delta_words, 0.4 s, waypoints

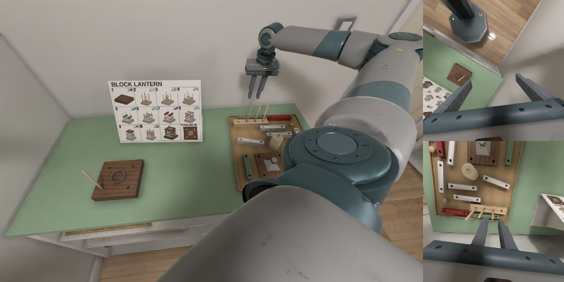R 199 498 686, -4 100 5, -100 -4 -1, 28. L -567 245 67, 0 100 0, -70 0 -72, 128. Base. Head -46 50. Camera 1486, 0 77 64, 100 0 0

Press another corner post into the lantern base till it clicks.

R down 57 away 4 L right 0 tipaway 0 B500500500 E500500
